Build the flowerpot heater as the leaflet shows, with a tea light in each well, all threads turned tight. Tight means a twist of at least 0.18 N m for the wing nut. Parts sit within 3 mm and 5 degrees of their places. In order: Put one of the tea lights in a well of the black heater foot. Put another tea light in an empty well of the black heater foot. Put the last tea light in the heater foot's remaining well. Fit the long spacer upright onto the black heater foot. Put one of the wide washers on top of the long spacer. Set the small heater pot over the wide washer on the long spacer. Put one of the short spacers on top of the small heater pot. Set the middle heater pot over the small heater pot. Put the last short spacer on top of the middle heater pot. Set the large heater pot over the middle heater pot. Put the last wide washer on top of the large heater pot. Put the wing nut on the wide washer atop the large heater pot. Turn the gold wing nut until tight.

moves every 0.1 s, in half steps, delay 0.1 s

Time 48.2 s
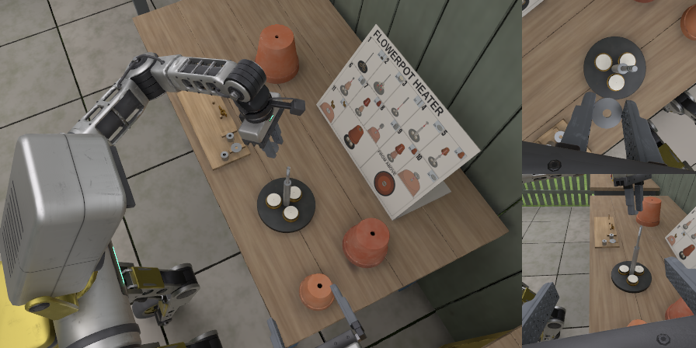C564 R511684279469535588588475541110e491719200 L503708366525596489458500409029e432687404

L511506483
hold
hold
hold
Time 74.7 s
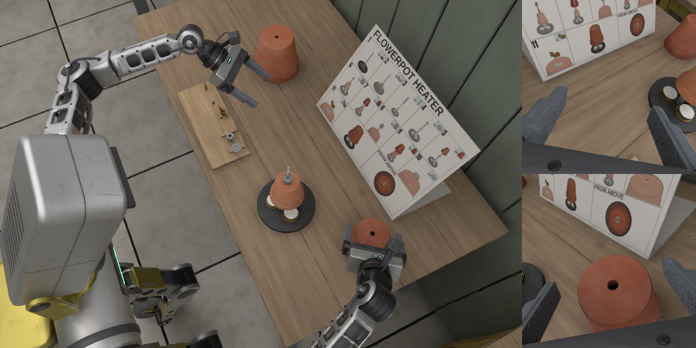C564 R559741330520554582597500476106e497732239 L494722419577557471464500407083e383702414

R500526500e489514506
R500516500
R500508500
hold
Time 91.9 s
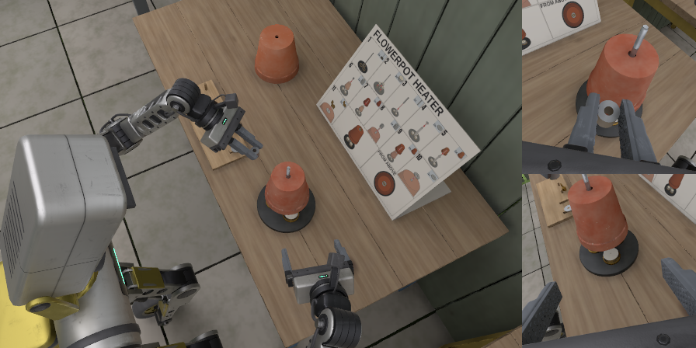C564 R519722315487557581599500516104e495729219 L493719372572562468459500409021e403736397

L545450466
L528468479
L514484491
hold
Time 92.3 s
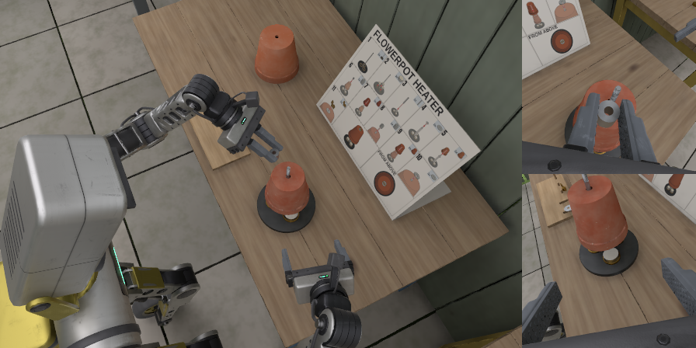C564 R519722315487557581599500516104e495729219 L503708364571562466457500410021e420729396

L500500500
hold
L501500497
L511500489
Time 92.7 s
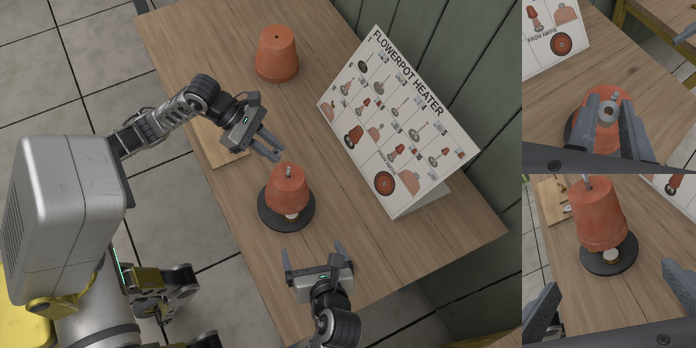C564 R519722315487557581599500516104e495729219 L504707364571561466457500410021e421729396

L523500481
L529500476
L528502477
L519504482
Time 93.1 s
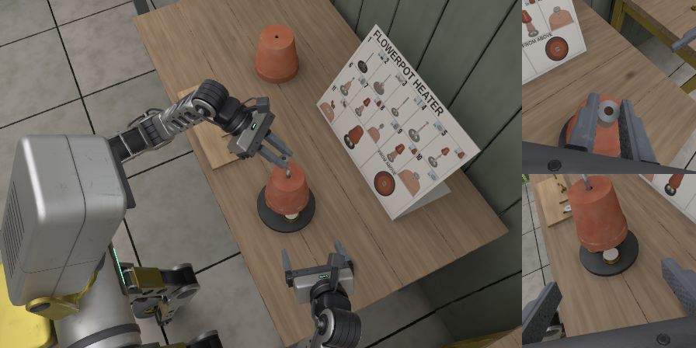C564 R519722315487557581599500516104e495729219 L509707359571562466457500410021e425728394

L510506492
L503506497
hold
hold
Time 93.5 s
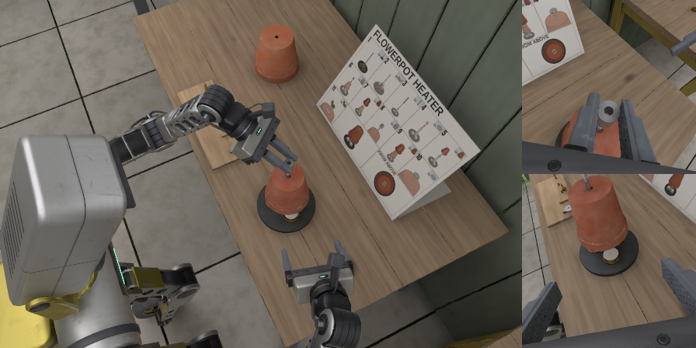C564 R519722315487557581599500516104e495729219 L511708358571561466457500410021e426729393

hold
L500502500
L500506500
L500510500
L498512501
L500510500
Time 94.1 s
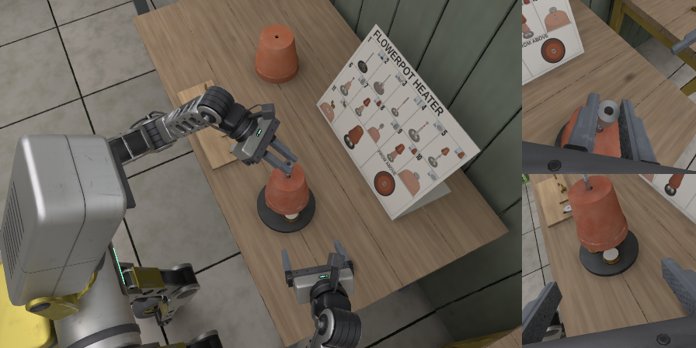C564 R519722315487557581599500516104e495729219 L511709358571561466457500410021e426729393

hold
L500500500
hold
hold
L500518500
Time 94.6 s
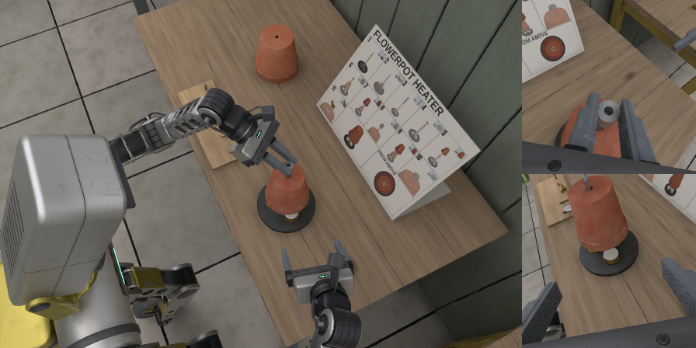C564 R519722315487557581599500516104e495729219 L510711358571561466457500410021e425730393

L500538500e484524491
L500540500
L500530500
L500522500
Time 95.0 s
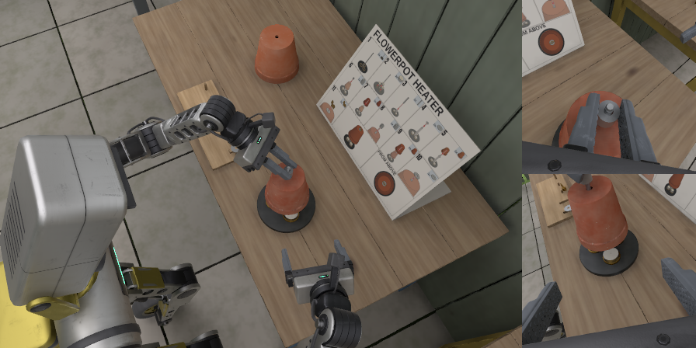C564 R519722315487557581599500516104e495730219 L511717358572561466457500410021e422734392

L500526500
L500526500
L500506500501502502511
hold
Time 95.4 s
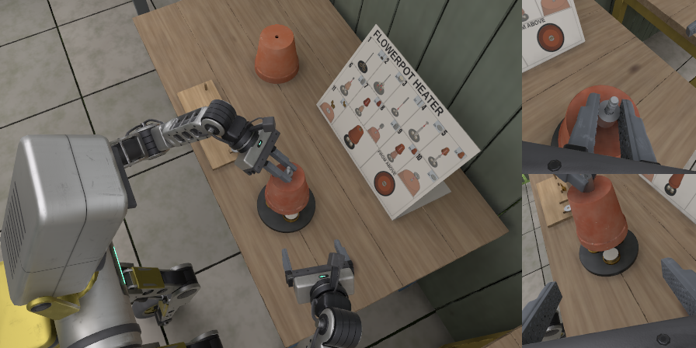C564 R519722315487557581599500516104e495730219 L511721358571561466457500410020e420736391

L500500500500500500500
hold
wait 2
L482482509
L463466520500500500507
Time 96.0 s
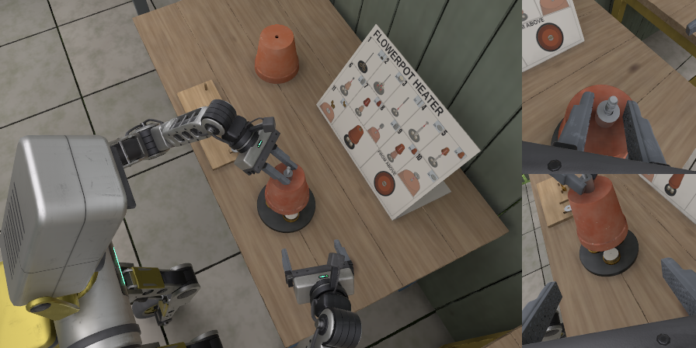C564 R519722315487557581599500516104e495730219 L511721358571562466457500410032e420735391

L450466542499496498500
L447476563499490498523
L463492584499484498500e446500520
L487506601499480496517e453504511
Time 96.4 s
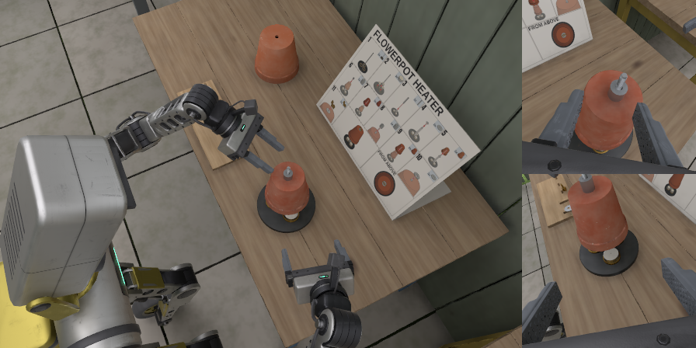C564 R519722315486557581599500517104e495730219 L501714367573561469460501408055e412733397

L498512608499476496500e457502510
L498512608499474496516e462500508
L498512608500474496500
L498512608500476496517
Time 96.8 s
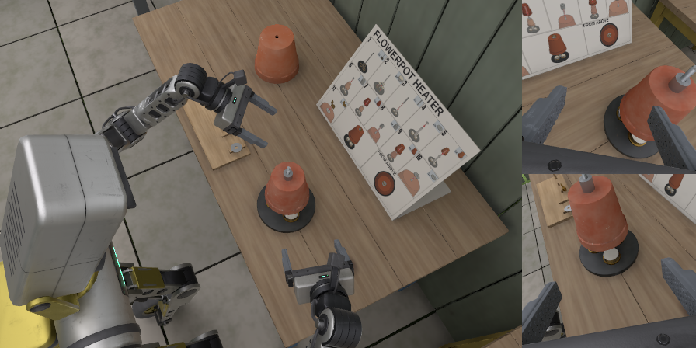C564 R519722315487557581599500516104e495729219 L499716390579558481477500403088e403734399

L496512608499476496500
L496512608500474496505
L496512608500474496500e492500501
L495512607500474496500
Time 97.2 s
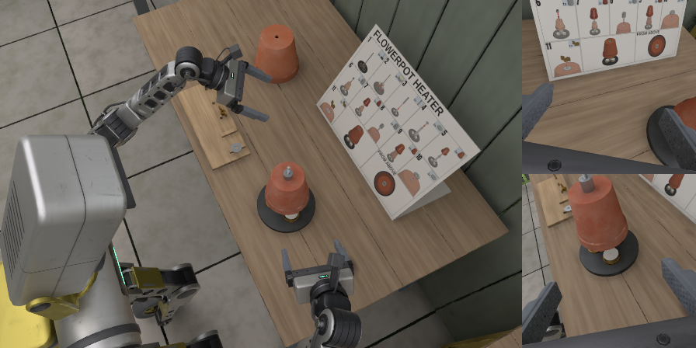C564 R519722315487557581599500516104e495729219 L498719414583556496495500400110e397732401

L495512607500474496500
L496510608500474496500
L494510609502474495500
L493512607503476497500
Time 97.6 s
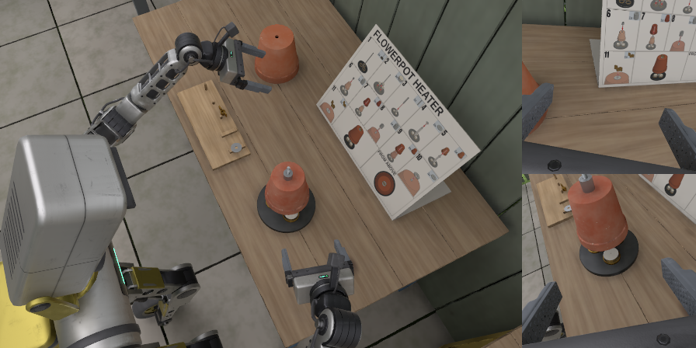C564 R519722315487557581599500516104e495729219 L497722438584553512515500401110e397731402

L493512607501476497500e524488506
L495510607500474496500
L495510600500476496500
L494510588503478497500
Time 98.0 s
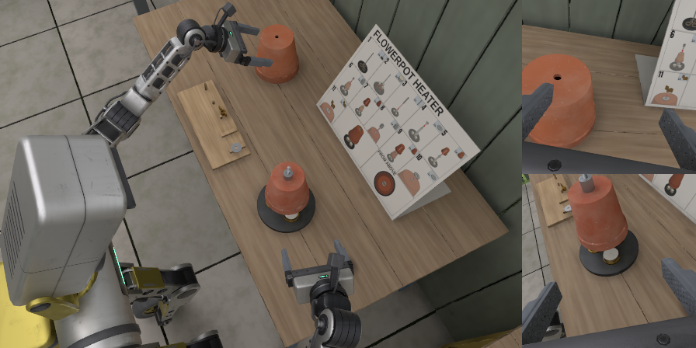C564 R519722315487557581599500516104e495730219 L495724461582550528533500405110e401728403

L495506562501484497500
L498502535501492497500
L499500515502496499500
hold
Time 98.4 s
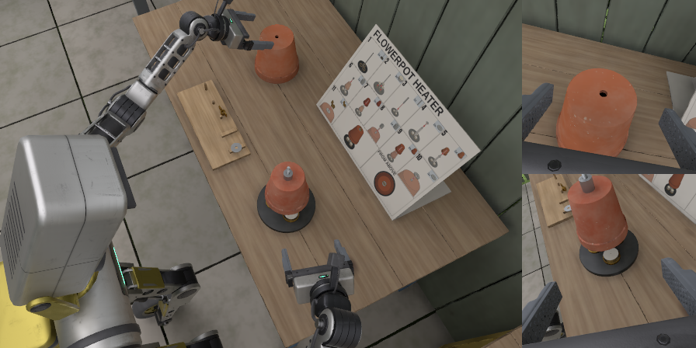C564 R519722315487557581599500516104e495730219 L494726476579548538543500410110e405724405

L502500499
hold
L504502500
L520510507
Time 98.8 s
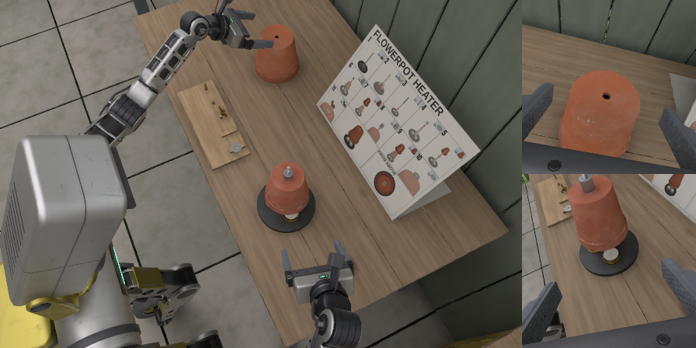C564 R519722315487557581599500516104e495730219 L494726476579548539544500410110e406724405

L536518516
L546524521
L545528522
L531530514
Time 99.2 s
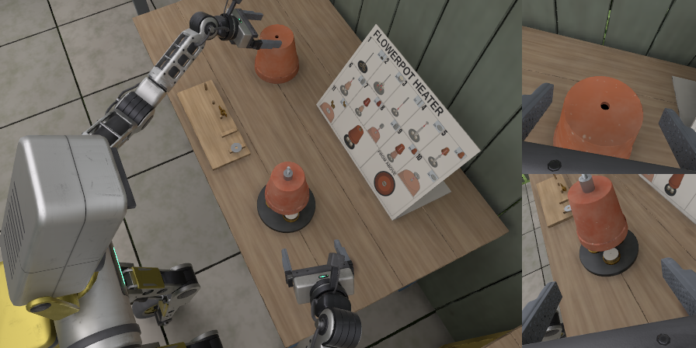C564 R519722315487557581599500516104e495730219 L501729479579548538544500410110e413721405

L515530507
L505530502
L501526502
L500518500
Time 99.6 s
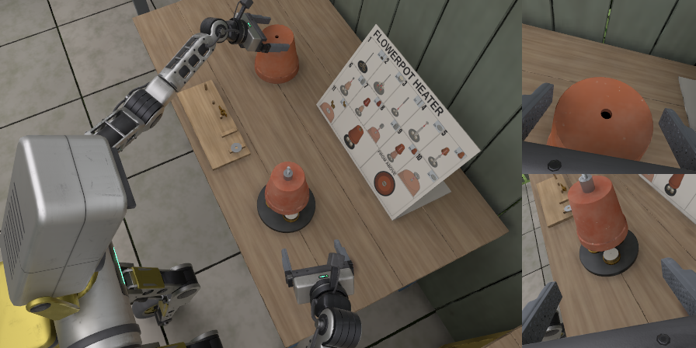C564 R519722315487557581599500516104e495730219 L506736481579548539544500410110e418719404

L500506500
hold
L500500500500500500481
hold
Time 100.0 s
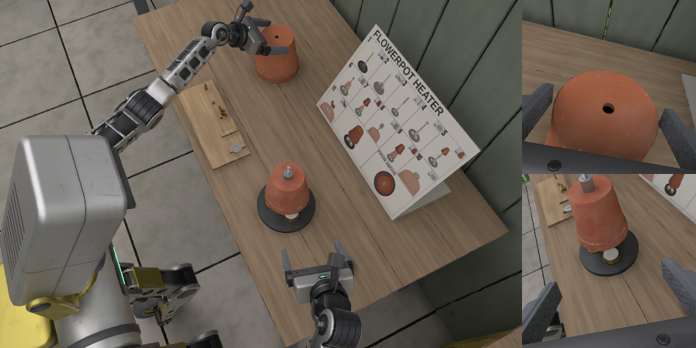C564 R519722315487557581599500516104e495730219 L506738481579548539544500410110e419719404

hold
hold
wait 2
L499476498
L499452496
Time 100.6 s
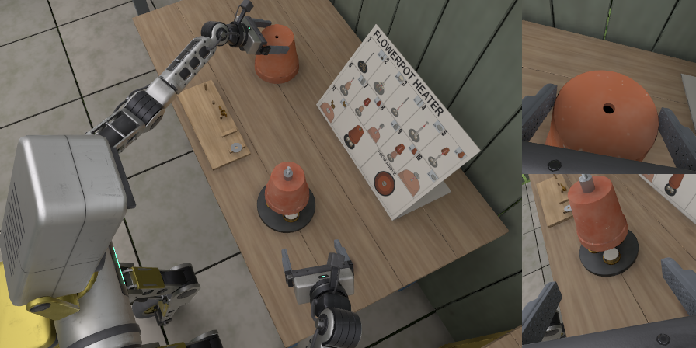C564 R519722315487557581599500516104e495730219 L506738481579548539544500410103e419719404

L498430484501506497500e493494505
L494430462501512497500
L490434440499518498500
L487436419500526500500
